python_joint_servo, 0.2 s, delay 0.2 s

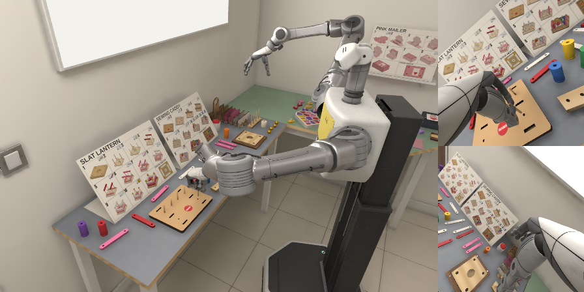R joints 41 141 -56 110 -39 41 160, 413 -534 1216, 0 0 -100, 100 0 0, 104, tips 9 -10 133, 25 112 135, 7 113 135, -11 113 131. L joints 81 50 -92 103 -135 47 -108, 620 83 872, 5 -2 -100, -93 36 -6, 0, tips 18 -42 122, 20 -59 124, 7 -47 69, -12 -43 65. Torso joints 727. Base. Camera 384 1064 1720, 12 -84 -52, -99 -16 2
right.servo_j([0.717, 2.460, -0.983, 1.922, -0.684, 0.713, 2.785])
right.gripper.move(0.104)
right.move_thumb(0.009, -0.010, 0.133)
right.move_index(0.025, 0.112, 0.135)
right.move_middle(0.007, 0.113, 0.135)
right.move_ring(-0.011, 0.113, 0.131)
left.servo_j([1.413, 0.872, -1.613, 1.800, -2.349, 0.818, -1.893])
left.gripper.move(0.000)
left.move_thumb(0.018, -0.042, 0.122)
left.move_index(0.020, -0.059, 0.124)
left.move_middle(0.007, -0.047, 0.069)
left.move_ring(-0.012, -0.043, 0.065)
torso.move(0.727)
base.move(0.000, 0.000, 0.000)

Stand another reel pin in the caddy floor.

right.servo_j([0.716, 2.460, -0.982, 1.922, -0.685, 0.713, 2.786])
left.servo_j([1.373, 0.859, -1.606, 1.805, -2.432, 0.822, -1.857])
left.move_thumb(0.019, -0.049, 0.119)
left.move_index(0.021, -0.051, 0.120)
left.move_middle(0.007, -0.048, 0.069)
